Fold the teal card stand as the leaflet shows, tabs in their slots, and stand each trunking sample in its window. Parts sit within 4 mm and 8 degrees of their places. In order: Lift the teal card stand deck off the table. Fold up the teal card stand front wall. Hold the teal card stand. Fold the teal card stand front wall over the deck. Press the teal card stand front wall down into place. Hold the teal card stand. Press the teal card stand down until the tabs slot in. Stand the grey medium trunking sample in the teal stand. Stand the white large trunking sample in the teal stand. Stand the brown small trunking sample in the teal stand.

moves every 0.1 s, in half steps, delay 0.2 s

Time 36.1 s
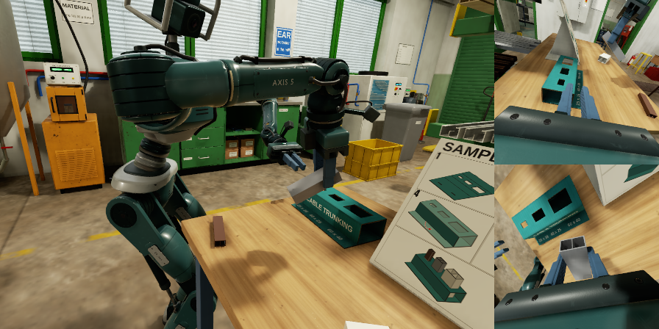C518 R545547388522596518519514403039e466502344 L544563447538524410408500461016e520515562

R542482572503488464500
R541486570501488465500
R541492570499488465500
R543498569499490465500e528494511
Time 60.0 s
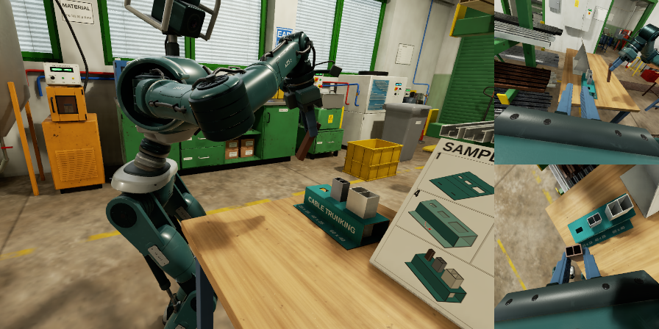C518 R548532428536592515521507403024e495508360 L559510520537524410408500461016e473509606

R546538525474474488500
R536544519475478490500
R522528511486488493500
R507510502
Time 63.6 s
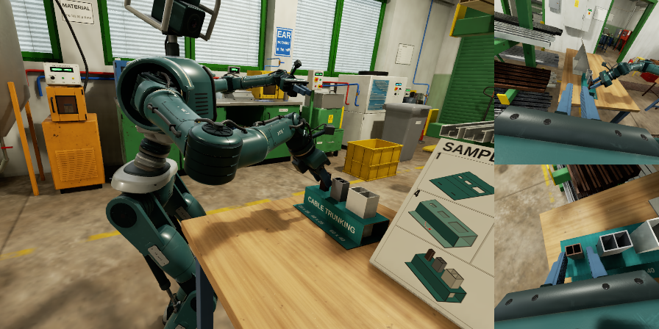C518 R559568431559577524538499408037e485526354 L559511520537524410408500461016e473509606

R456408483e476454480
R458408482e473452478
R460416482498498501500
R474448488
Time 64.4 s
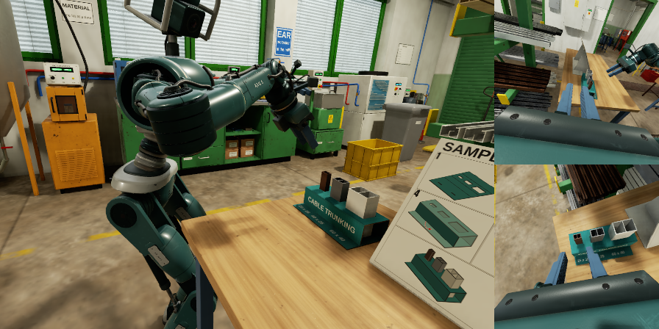C518 R544539425559577524539498408037e477514348 L559511520537524410408500461016e473509606

hold
hold
hold
hold
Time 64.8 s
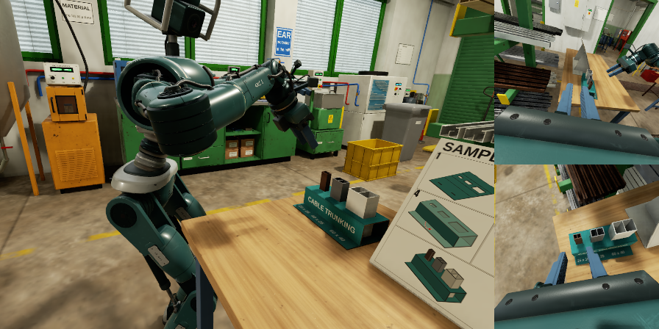C518 R544539425559577524539498408037e477514348 L558511520537524410408500461016e473509606

hold
hold
hold
hold
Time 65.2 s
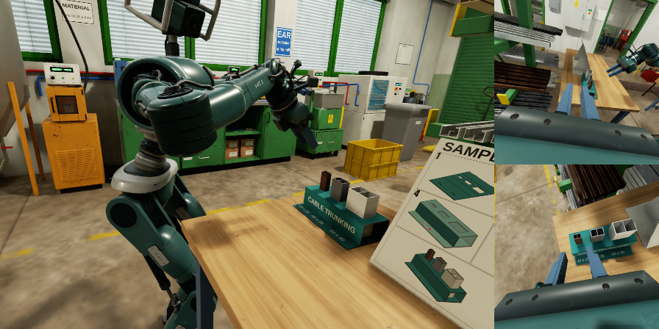C518 R544539425559577524539498408037e477514348 L558511520537524410408500461016e473509606

done
